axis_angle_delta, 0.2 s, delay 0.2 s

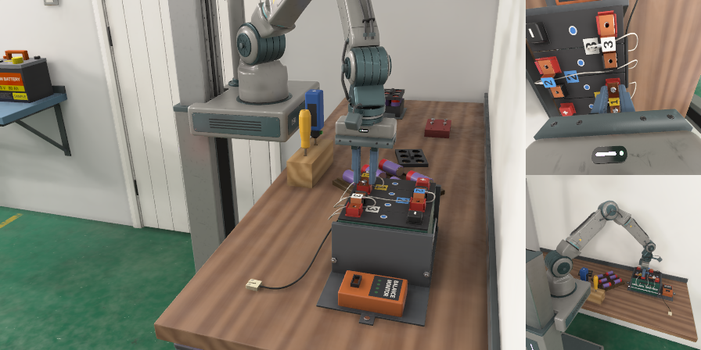R 438 -419 151, 0 -1 -100, -100 0 0, 20. Base. Camera 615 -1373 583, -35 85 -40, 93 36 -6

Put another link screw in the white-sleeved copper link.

position: 0.1 1.0 2.4; rotation: -0.96 -0.06 0.29 0.1
base: 0.0 0.0 0.0
